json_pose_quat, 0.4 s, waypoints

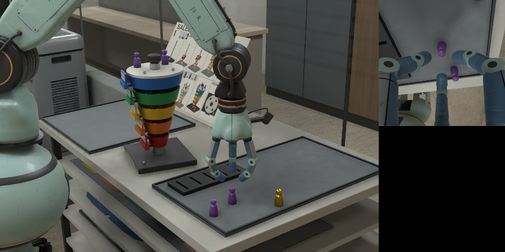R 359 -294 863, 0 0 -100, -63 -78 0, 35, tips 0 -25 146, 22 12 146, -22 13 146. Base. Camera -327 -1188 1389, 51 79 -34, 83 -55 -3
{"arm": {"position": [0.359, -0.294, 0.863], "rotation": [0.000, -0.943, 0.333, 0.000], "gripper": 0.035, "thumb": [0.000, -0.025, 0.146], "index": [0.022, 0.012, 0.146], "middle": [-0.022, 0.013, 0.146]}, "base": [0.000, 0.000, 0.000]}

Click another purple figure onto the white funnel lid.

{"arm": {"position": [0.360, -0.294, 0.807], "rotation": [-0.001, -0.943, 0.334, -0.001], "thumb": [0.000, -0.026, 0.146], "middle": [-0.023, 0.013, 0.147]}}
